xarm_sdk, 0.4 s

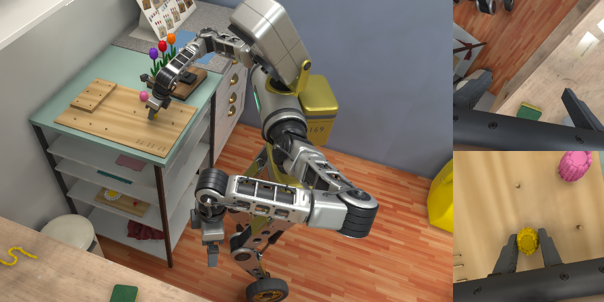R 456 -252 33, 30 -16 -94, -46 -89 0, 31. L 291 431 234, 0 0 -100, 0 100 0, 110. Base. Camera 342 889 1056, -11 -67 -74, -99 11 5
right.set_servo_cartesian([456.0, -251.5, 32.7, 179.7, -20.0, -27.2])
right.set_gripper_position(240)
left.set_servo_cartesian([290.8, 430.7, 234.5, 179.9, 0.1, -179.9])
left.set_gripper_position(850)
base.move(0.0, 0.0, 0.0)

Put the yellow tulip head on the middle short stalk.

right.set_servo_cartesian([452.3, -260.8, 56.5, 179.8, -20.0, -27.7])
right.set_gripper_position(209)
base.move(0.2, 0.0, 0.0)
